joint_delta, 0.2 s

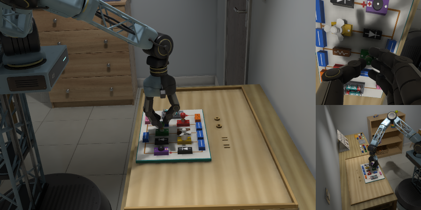R joints 71 59 66 119 -70 56 -147, 581 -207 88, 0 0 -100, -100 -5 0, 9, tips 0 -17 176, 30 9 179, 0 16 178, -30 10 178. Torso joints 488. Base. Camera 578 -1379 708, -1 90 -43, 100 -2 -6

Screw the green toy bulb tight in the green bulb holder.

R491488483500509483627491t500503498i500498498m500498499r500499499 B500500500
